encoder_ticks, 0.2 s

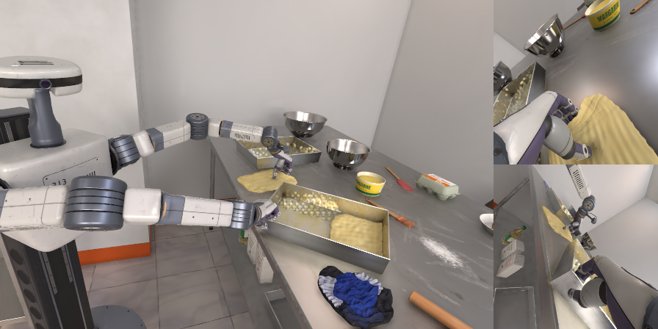R joints 106 -12 -126 56 -164 -21 -98, 611 271 45, 30 39 -87, -9 92 39, 4, tips 16 40 125, 24 59 126, 7 59 126, -10 40 66, -21 39 60. L joints 114 74 -121 60 76 -61 45, 538 723 16, -4 -5 -100, -57 -82 6, 48, tips 14 -1 125, 21 -65 125, 4 -64 125, -13 -65 122, -28 -64 109. Torso joints 601. Base. Camera 794 -441 573, -33 86 -40, 92 38 8
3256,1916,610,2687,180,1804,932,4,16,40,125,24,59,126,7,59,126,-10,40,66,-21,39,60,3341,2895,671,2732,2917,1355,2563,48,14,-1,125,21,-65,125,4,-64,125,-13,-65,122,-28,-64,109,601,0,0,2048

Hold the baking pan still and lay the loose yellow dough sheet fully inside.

3255,1914,608,2682,180,1802,933,0,16,48,121,23,52,123,6,53,123,-10,40,64,-21,39,58,3339,2899,668,2742,2911,1356,2571,17,16,-25,124,21,-54,121,4,-59,123,-13,-60,121,-28,-62,109,600,0,0,2048
